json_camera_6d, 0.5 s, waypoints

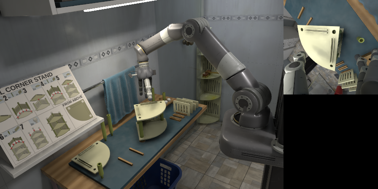R 38 9 1377, 13 99 8, -9 -7 99, 152, tips 0 -92 176, 30 122 159, 0 90 178, -30 122 159. Base. Camera 802, -9 -90 -42
{"arm": {"position": [0.038, 0.009, 1.377], "rotation": [-0.987, 0.138, -0.083, -0.093, -0.071, 0.993], "gripper": 0.152, "thumb": [0.000, -0.092, 0.176], "index": [0.030, 0.122, 0.159], "middle": [0.000, 0.090, 0.178], "ring": [-0.030, 0.122, 0.159]}, "base": [0.000, 0.000, 0.000]}

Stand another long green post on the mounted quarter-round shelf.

{"arm": {"position": [0.022, 0.014, 1.347], "rotation": [-0.914, 0.268, -0.303, -0.328, -0.054, 0.943], "gripper": 0.120, "thumb": [0.000, -0.074, 0.176], "index": [0.030, 0.125, 0.157], "middle": [0.000, 0.067, 0.178], "ring": [-0.030, 0.124, 0.158]}, "base": [0.000, 0.000, 0.000]}
